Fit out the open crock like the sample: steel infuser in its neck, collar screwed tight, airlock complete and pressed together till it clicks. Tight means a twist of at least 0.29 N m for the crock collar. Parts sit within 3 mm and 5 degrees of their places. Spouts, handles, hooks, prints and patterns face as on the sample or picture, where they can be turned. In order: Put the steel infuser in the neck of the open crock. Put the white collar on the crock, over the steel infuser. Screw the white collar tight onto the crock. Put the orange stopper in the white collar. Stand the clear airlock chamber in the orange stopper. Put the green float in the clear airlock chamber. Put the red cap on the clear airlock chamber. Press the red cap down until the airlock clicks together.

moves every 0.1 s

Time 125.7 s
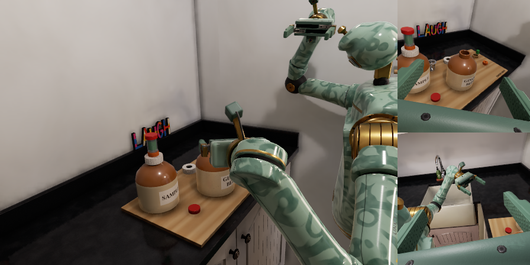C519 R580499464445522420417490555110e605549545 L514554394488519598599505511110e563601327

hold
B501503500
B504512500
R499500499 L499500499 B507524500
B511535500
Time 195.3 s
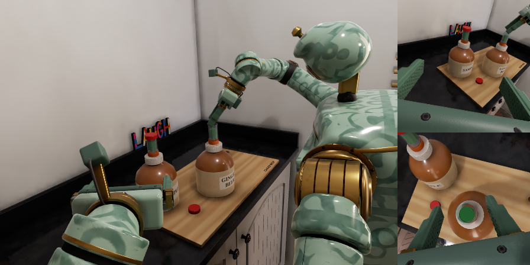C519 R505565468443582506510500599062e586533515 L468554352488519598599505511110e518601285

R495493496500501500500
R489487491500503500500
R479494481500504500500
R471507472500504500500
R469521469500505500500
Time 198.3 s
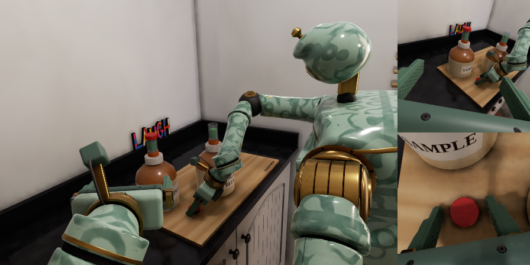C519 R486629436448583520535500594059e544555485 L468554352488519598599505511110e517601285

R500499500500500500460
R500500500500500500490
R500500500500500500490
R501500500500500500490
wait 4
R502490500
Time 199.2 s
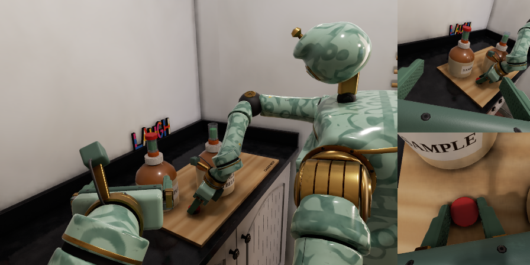C519 R486629436448583520535500594039e544555485 L468554352488519598599505511110e517601285

R505479500500499500500
R513467499500497500500
R520459499500496500500
R525455501500496500500
R527455504500496499500
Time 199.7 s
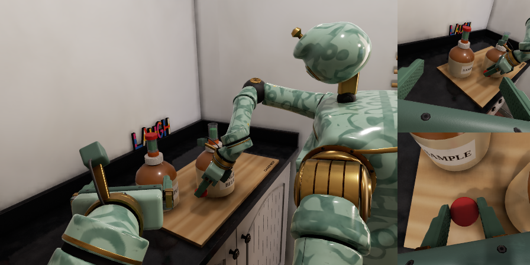C519 R494610436446583517530500595039e549543490 L468554352488519598599505511110e517601285

R528455507501496499500
R528456510501496500500
R527456513500495500500
R525456517500495499500
R523458521500495499500e541479522
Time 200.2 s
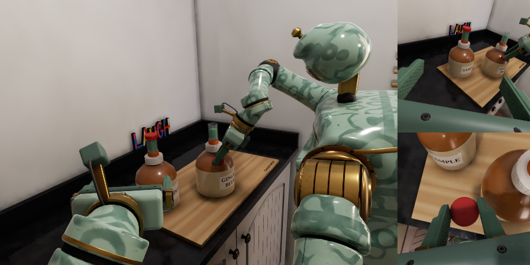C519 R508586442445583512522500598039e565528501 L468554352488519598599505511110e517601285

R522459525501494500500
R518460529501494500500
R514463533500494499500
R507467537500493499500
R500471538500492500500
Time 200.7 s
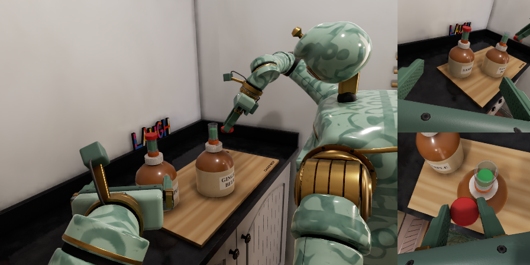C519 R517566458445583506510500600039e589525513 L468554352488519598599505511110e518601285

R494481530500493500500
R490490520500495500500
R492496510500497500500
R497499503
hold
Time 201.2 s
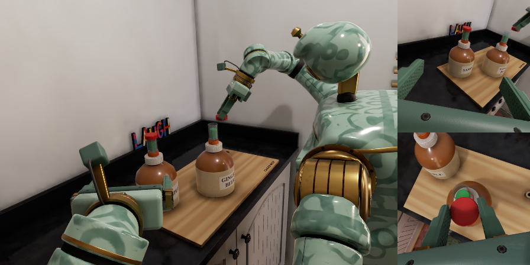C519 R513560468444583500501500600039e596527516 L468554352488519598599505511110e518601285

hold
hold
hold
R500500499
hold
hold
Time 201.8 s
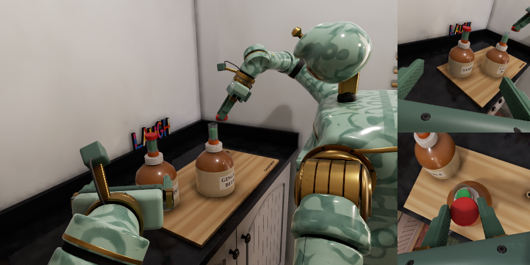C519 R513560468444583501501500600039e595527516 L468554352488519598599505511110e518601285

hold
R497501500500500505500
R493503499500500510500
R491505499501500514500
R490505500501500515500
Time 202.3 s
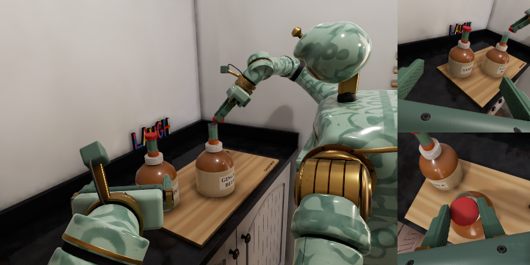C519 R510562467432573501502499600039e596531518 L468554352488519598599505511110e518601285

R491504500500500514500
R492504500500500512500
R494503500500500507500
R495501499
R495500499
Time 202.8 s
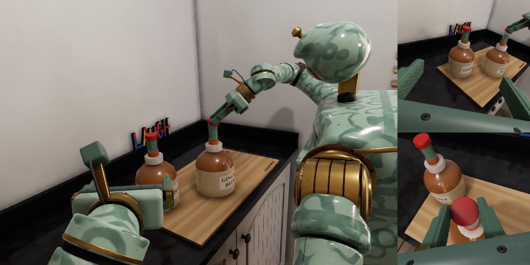C519 R506564467423563501502500600039e597536520 L468554352488519598599505511110e518601285

R495501500
R497502500500500496500
R499502500500500491500
R499501500500500487500
R499502500500500486500
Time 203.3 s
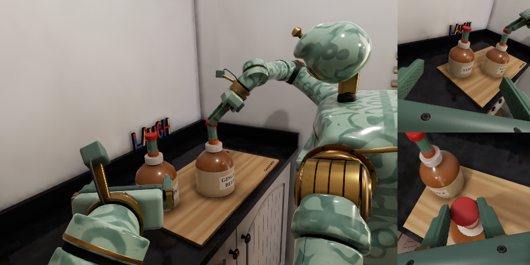C519 R504565467433574501501500600039e593533518 L468554352488519598599505511110e518601285

R499503500499500486500
R500503500499500487500e488488491
R502504500500500492500
R504505499
R504504500
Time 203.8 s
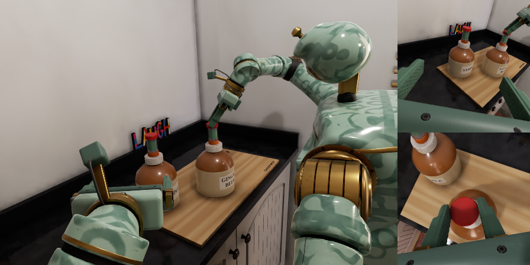C519 R505567467444583501501500600039e589529515 L468554352488519598599505511110e518601285

hold
hold
hold
R500502500500500500510
R500502500500500500509
